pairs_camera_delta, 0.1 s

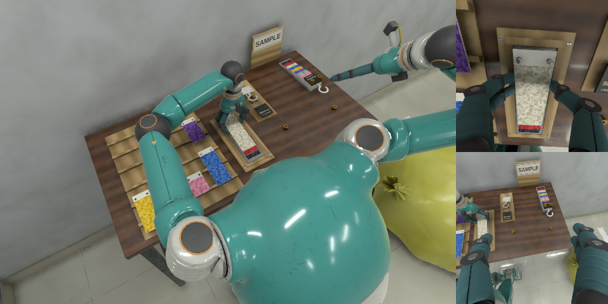R 353 -219 717, -21 -12 97, 93 -34 16, 126, tips 0 -75 146, 12 74 147, -12 74 147. L 17 -105 1006, 2 57 82, 86 -42 27, 52, tips 0 36 146, 12 -33 147, -12 -34 147. Base. Camera 811, -3 -56 -83

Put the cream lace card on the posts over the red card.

L: position x=+0 y=+3 z=+4 grip=+3 thumb thumb_x=+0 thumb_y=+2 thumb_z=+0 index index_x=+0 index_y=-2 index_z=+0 middle middle_x=+0 middle_y=-2 middle_z=+0
